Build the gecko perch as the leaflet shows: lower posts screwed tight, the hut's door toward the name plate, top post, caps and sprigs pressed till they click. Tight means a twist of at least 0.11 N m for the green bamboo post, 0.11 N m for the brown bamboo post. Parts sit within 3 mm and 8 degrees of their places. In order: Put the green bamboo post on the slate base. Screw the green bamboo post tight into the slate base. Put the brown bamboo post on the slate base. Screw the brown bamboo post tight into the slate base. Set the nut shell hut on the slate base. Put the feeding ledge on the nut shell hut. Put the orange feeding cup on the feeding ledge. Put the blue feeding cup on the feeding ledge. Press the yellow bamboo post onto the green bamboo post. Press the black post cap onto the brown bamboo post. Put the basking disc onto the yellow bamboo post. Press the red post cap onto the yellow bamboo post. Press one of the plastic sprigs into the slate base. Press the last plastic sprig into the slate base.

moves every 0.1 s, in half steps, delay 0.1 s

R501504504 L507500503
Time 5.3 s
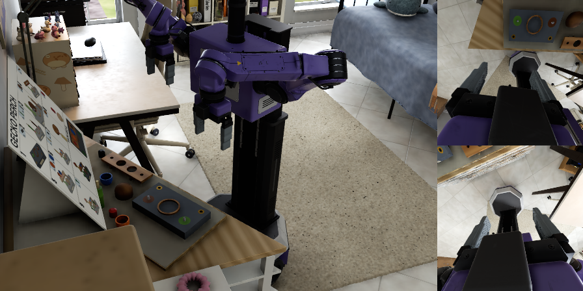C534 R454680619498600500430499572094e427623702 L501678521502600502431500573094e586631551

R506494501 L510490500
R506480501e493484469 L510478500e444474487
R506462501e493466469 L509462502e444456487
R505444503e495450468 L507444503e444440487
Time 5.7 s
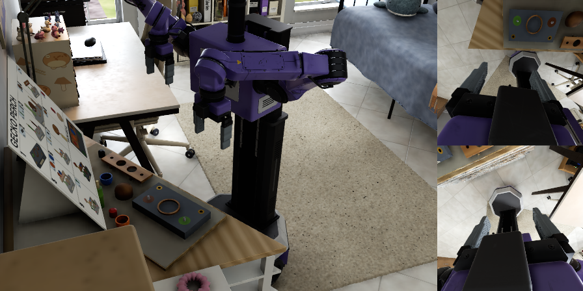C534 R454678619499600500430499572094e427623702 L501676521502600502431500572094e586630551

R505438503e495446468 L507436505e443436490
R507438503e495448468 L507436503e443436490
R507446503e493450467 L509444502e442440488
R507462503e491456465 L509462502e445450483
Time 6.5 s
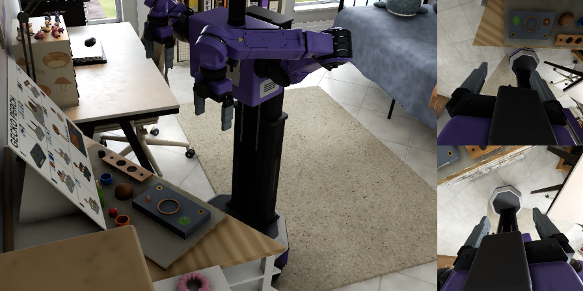C534 R454665620499600500430499572094e427608702 L501662521502600502431500572094e586616551

hold
hold
B499500502
B497500508
B493500520
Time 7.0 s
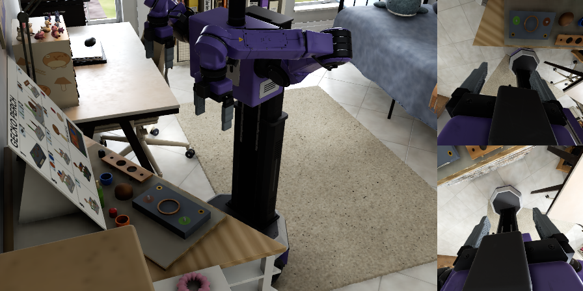C534 R454665619499600500430499572094e427608702 L501662521502600502431500572094e586616551

R508498500 L511498502 B489500533
B485499546
L517498503 B481499556
B477499565
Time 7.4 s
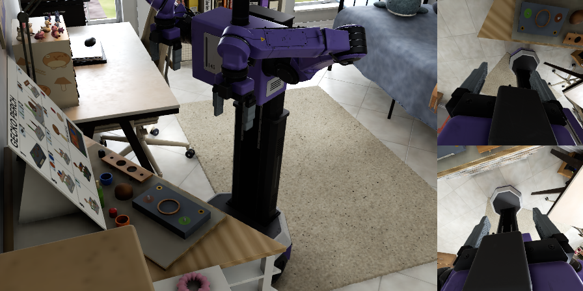C534 R462665615499600500423499564094e427608697 L518662522502600502424500565094e598616559

L511498504500498500500 B475499571
B473498579
L508498507 B472498584
R507500503 B471498586
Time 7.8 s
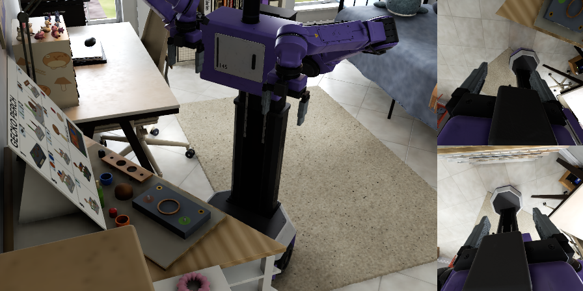C534 R479665609499600500412499548094e428608683 L554662530501600503412500548094e623616580

L509498506 B471498585
B471498585
B472499582
B472499582
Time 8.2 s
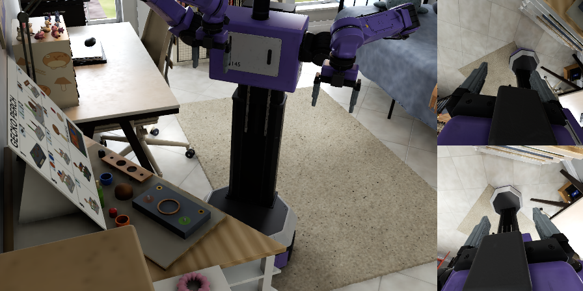C534 R499663609499600499404499527094e434608667 L590660547501600503404500527094e646616611

B474499575
L538530467 B480500565
B484500552
B488500538
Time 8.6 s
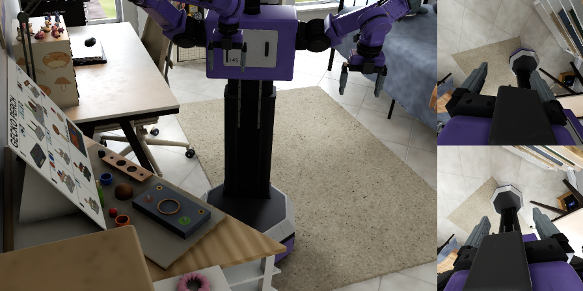C534 R514666609501600500400501508094e449605649 L613662566501600504400501508094e663620642

R527490511 L534494515 B491501526
B495501514
L499500478 B502501503
B513501497
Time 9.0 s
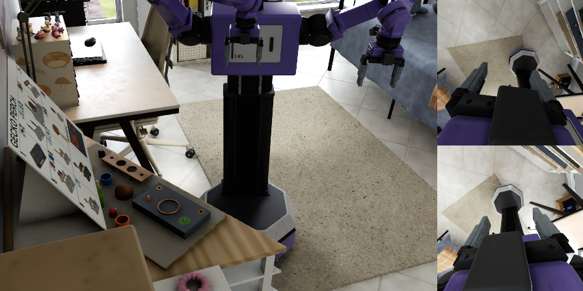C534 R524663616500600498400500501094e458604641 L628660581499600502400499501094e668621655

R500512463 L496512464 B527500496
R513504483 B539500494
R520500498496498511500 B550500494
R518504500 B558500496
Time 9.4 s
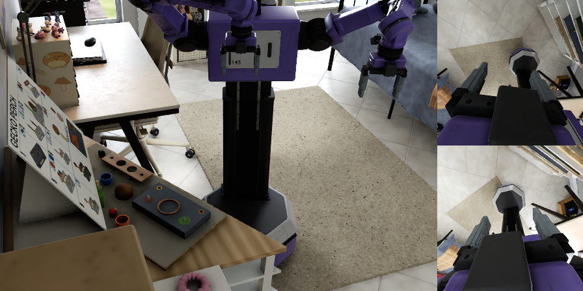C534 R522664599503600500400503502094e457605632 L626662564500600504400500501094e667621644

R510512492499496513500 B564500496
R507516486 L499502484500502500500 B569499496
B571499497
R510508498 B570499497
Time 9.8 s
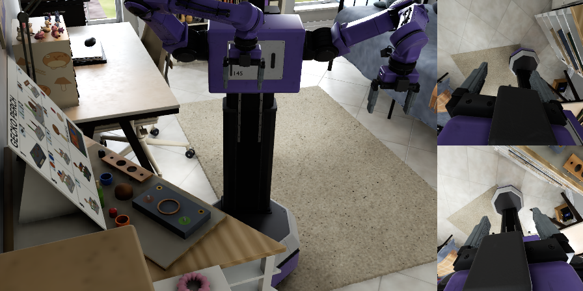C534 R523664573500600499400500502094e459604606 L625662538500600503400500502094e667621619

R513504501498496509500 B566499499
R513504503 B561499499
B553499500
B543500501
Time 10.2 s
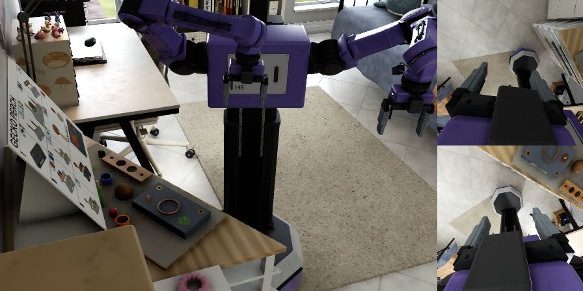C534 R524665547499600499400499501094e459604580 L626662511500600503400500502094e666621591

R493500506498500502500 B531500502
R477488515497504495500 B519500501
R458484535496504491500 B507500497
R444486553 B500500489
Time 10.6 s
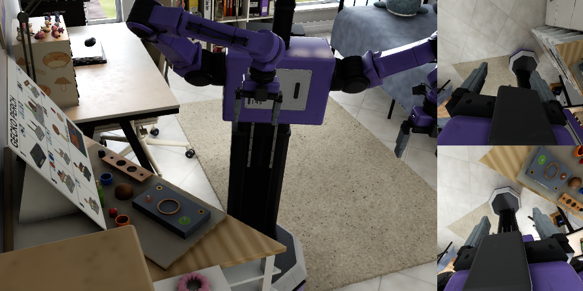C534 R530666529495600501400495501094e451605571 L632666493497600505400497502094e665617580

L458468554 B497500475
B497500459
R514494516 L512504528 B497500446
R527502482504500501500 L527516490 B497499436
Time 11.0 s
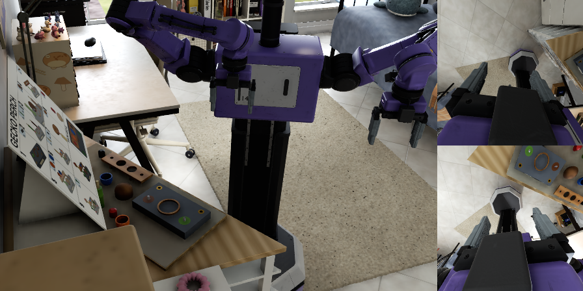C534 R512664543499600497400500510094e441608583 L612659498501600501401501511094e662616575

R524512460 B498499428
L528526459 B498500422
R529504473 L531520473 B498500421
L528510488 B497500424
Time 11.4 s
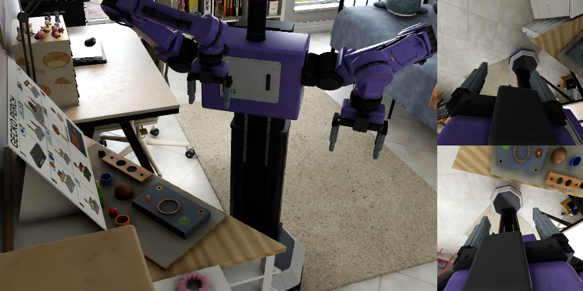C534 R496665550500600500405500530094e442605597 L584661485502600503405500531094e650619552

B497499431
B497499440
B498499452
R480500523 B499499467
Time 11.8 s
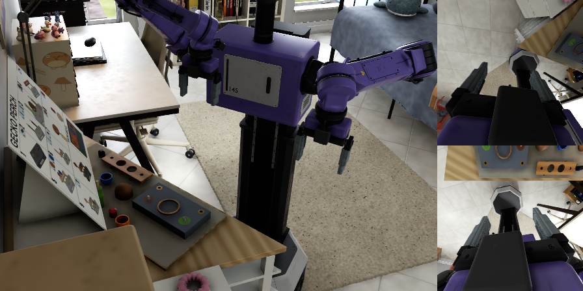C534 R489665557498600501412498547094e438606622 L563664477500600504412498548094e634618535

L488480539 B499499484
R497494535 L502480538496498499500
L518492519
hold
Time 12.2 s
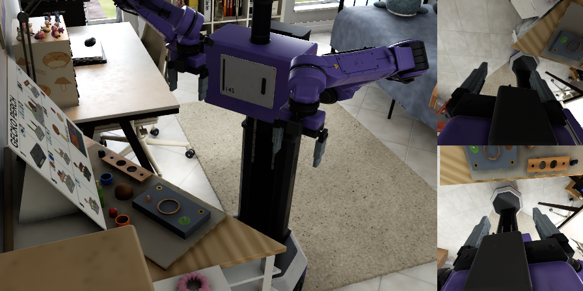C534 R482665565499600499414500551094e435608636 L552661482502600501415501552094e628615532

hold
hold
hold
L502490518
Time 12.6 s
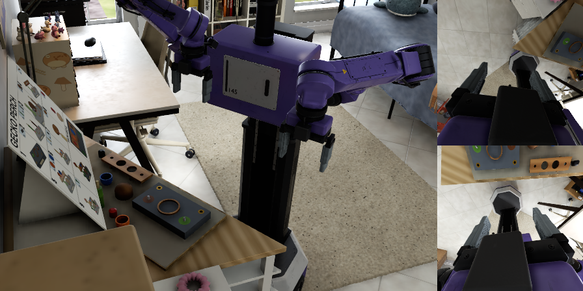C534 R484665561498600500414498551094e435608635 L555663479501600503414500551094e629616532

hold
L511498506
hold
hold
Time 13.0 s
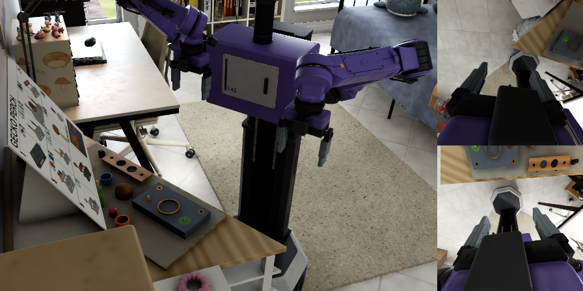C534 R484664564498600499414499551094e435608636 L555661481501600502414500551094e629615532

hold
R498504509 L504498509
hold
R503502505
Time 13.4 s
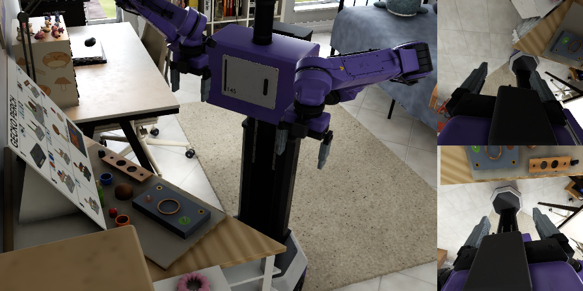C534 R483665563499600500414499551094e435608635 L555662481501600502414500551094e629615532

hold
R506500499500500500500
hold
R502500500498502502500
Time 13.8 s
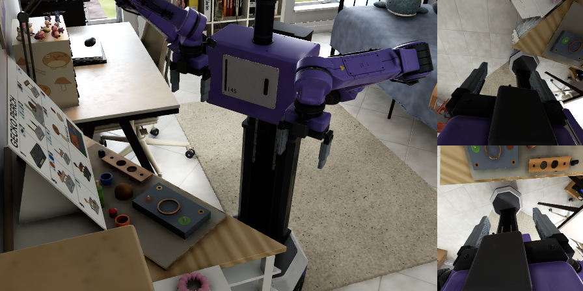C534 R483665563498600500414499551094e435608636 L555662480501600502414500551094e629615532

R496502491493504504500
R486506474485508507500
R474508454475512509500
R460510435468518511500
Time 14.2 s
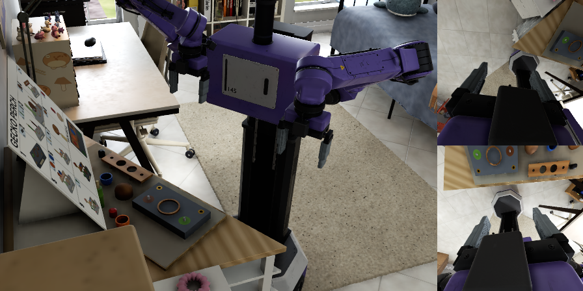C534 R481666560495600495416499553094e435608636 L555662481501600502414500551094e629615532

R450506419458520513500
R441500406448522515500e498506472
R435492395440522515500e499504474
R433482387433522514500e499506474
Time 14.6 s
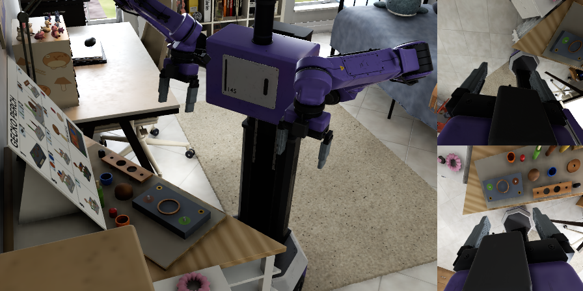C534 R472667546486595472422507562094e434609636 L555662481501600502414500551094e629615532

R434472383427516511500e496510472 L507500505
R442460381422510508500e494512471
R454452387421502503500e492512471
R472448398422490498500e490514471
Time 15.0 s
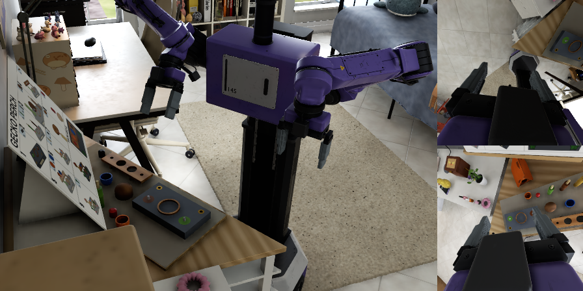C534 R461662525477575438427529562094e434609637 L555662481501600502414500551094e629615532

R494450415427478493500e490516471
R518458433436466489500e490516471
R542470456448456485500e490516471
R563484478463448479500e489514470
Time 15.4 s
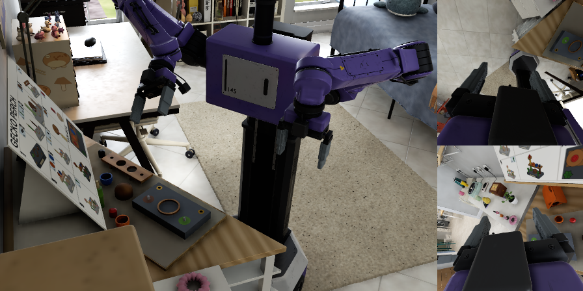C534 R460654510489544411423553536094e433610639 L555662481501600502414500551094e629615532

R576500502479442476500e492512471
R581518524495440475500e493510469
R577538543511442477500
R566558562527448484500e493508469
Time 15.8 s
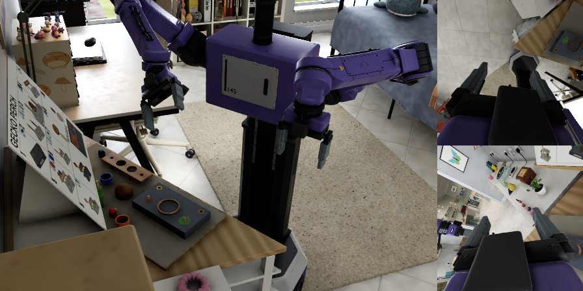C534 R472654509524531408425566503094e432611641 L555662481501600502414500551094e629615532

R550574573541456489500e491512467
R528590584553464497500e491512467
R503604591560474506500e489514466
R476612597566484515500e486516464
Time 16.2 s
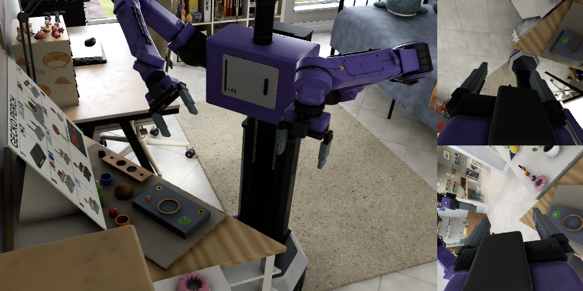C534 R479667521548548427429571500094e432611643 L555662481501600502414500551094e629615532

R451612598568494522500e486516464
R431606597566504531500e486516462
R413598592563512536500e488514462
R402584588558520541500e489512459
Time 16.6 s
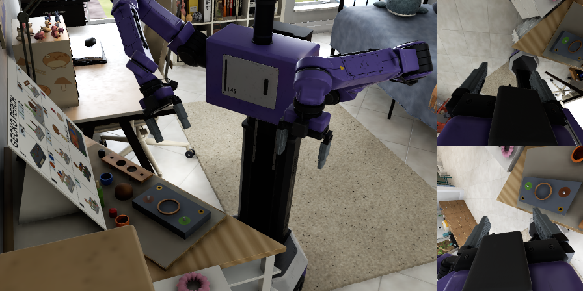C534 R471685536542577452421557522094e431612645 L555662481501600502414500551094e629615532

R395570582552524542500e489512459
R393554572542526542500e491510459
R395542563535528542500e493508457
R403530555529526539500e494504454
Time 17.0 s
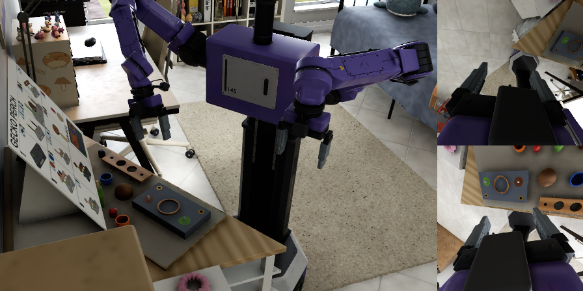C534 R454696548518594473415529545094e430613647 L555662481501600502414500551094e629615532

R416518548522524536500e494504454
R431510539517520531500e494502454
R445506532511516524500e496502452
R462502522508512517500e496502452
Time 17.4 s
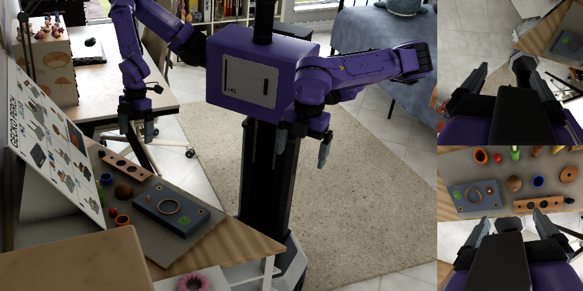C534 R440700555496599484419506558094e430614648 L555662481501600502414500551094e629615532

R477500515504508509500
hold
hold
hold
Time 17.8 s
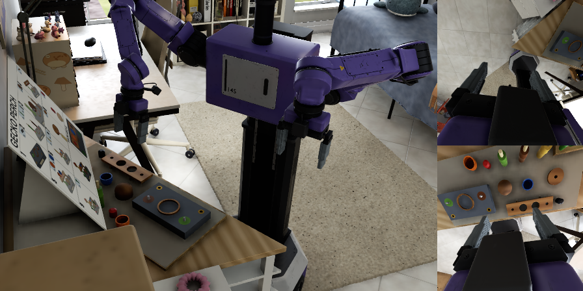C534 R436700557490599486421501561094e430614648 L555662481501600502414500551094e629615532

hold
hold
R502500508
R502500512
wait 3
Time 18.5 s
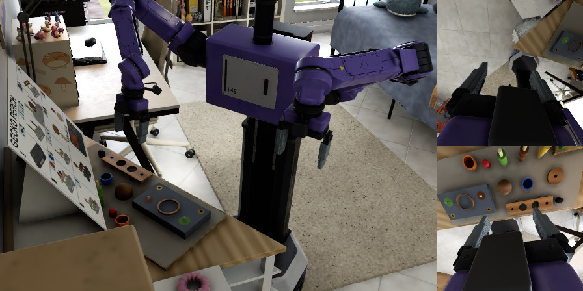C534 R437700557490599486421501561094e430614648 L555662481501600502414500551094e629615532

hold
R480516482497500505460
R460534455493500508460
R438554429488500511460e483526381
R429564415486500513481e481538373
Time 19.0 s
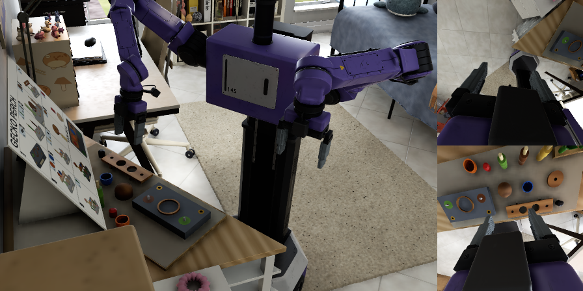C534 R434702554488598485421500561061e429614645 L555662481501600502414500551094e629615532

R428566413486500513500e484546375
R432560420486500513500e489548380
R445548436488500511500e492548395
R459536451490500508500
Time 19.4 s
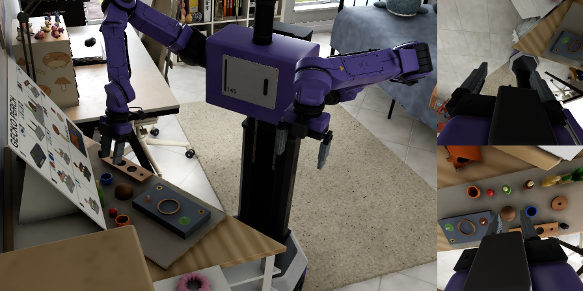C534 R422713539482596478421499561042e427618632 L554662480501600502414500551094e629615532

R476522474493500506500
hold
R496502501
hold
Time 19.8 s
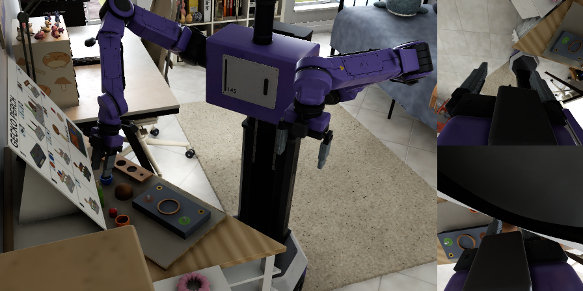C534 R417718532479594474421499561042e427621625 L555662481501600502414500551094e629615532

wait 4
R501498504
hold
hold
hold
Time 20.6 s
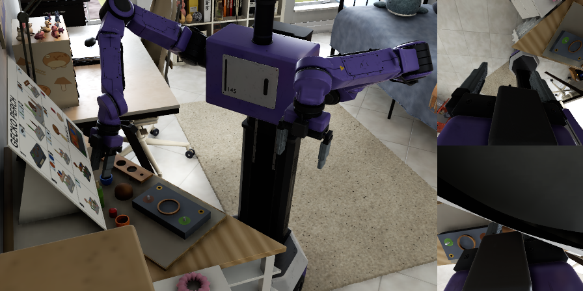C534 R417718532479594474421500561042e427621625 L555662481501600502414500551094e629615532

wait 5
R498520498
R494544489498500500500
R488570482
R485580479e496574413
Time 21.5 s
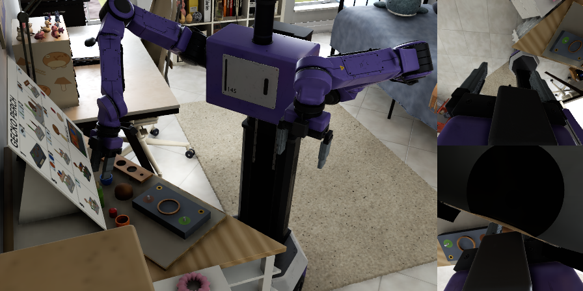C534 R416720531479594473421500561042e427622623 L555662481501600502414500551094e629615532

R484574483e497574421
R489560488e498570431
R493536497
hold
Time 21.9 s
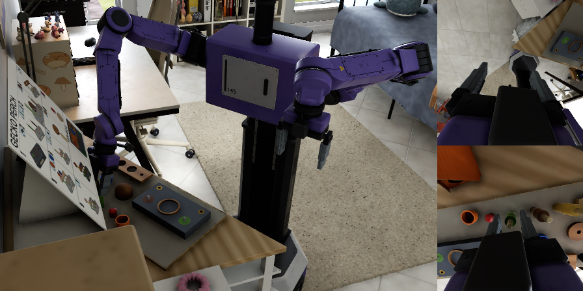C534 R414733527480594473421500561042e426629615 L554662480501600502414500551094e629616532

hold
hold
hold
R501500504500500502460
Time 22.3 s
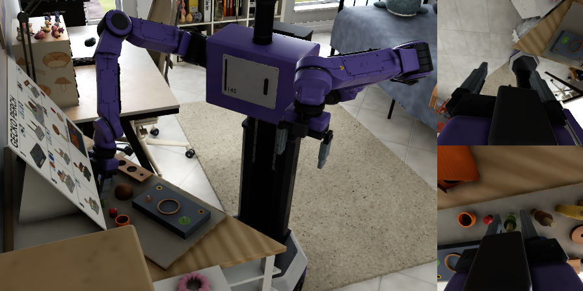C534 R413735526480594473421501561042e426630614 L555662481501600502414500551094e629615532

R501500506500500502460
R501500506500500502475
hold
R503486505
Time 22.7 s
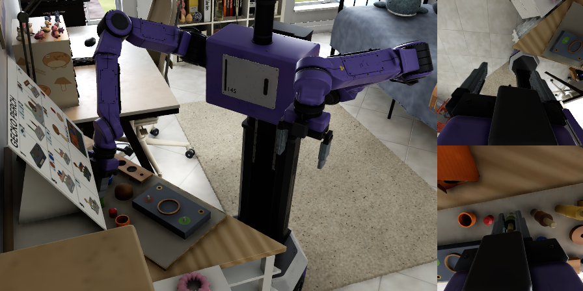C534 R413735526479594473421500561024e426630614 L555662481501600502414500551094e629615532

R503464505
R524442497
R557434488e522494461
R595440476e536490439
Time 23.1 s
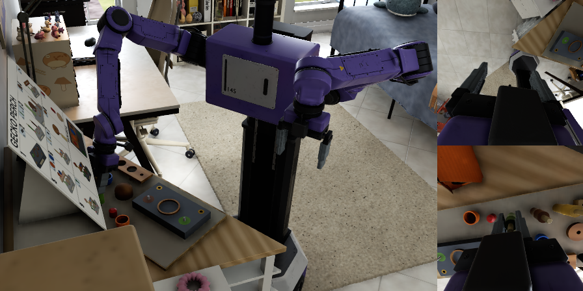C534 R415729526479594473421501561024e426628616 L554662481501600502414500551094e629615532

R620450466e547492423
R632466460e557496410
R638480458e561506403
R638490458e565514400
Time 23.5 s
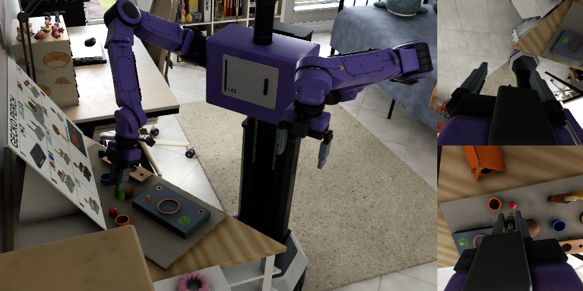C534 R434721520479594473421500561024e434620610 L555662481501600502414500551094e629615532

R640496458498500500500e567522402
R640498458e567530404
R640500458e570538407
R633500462e566542416
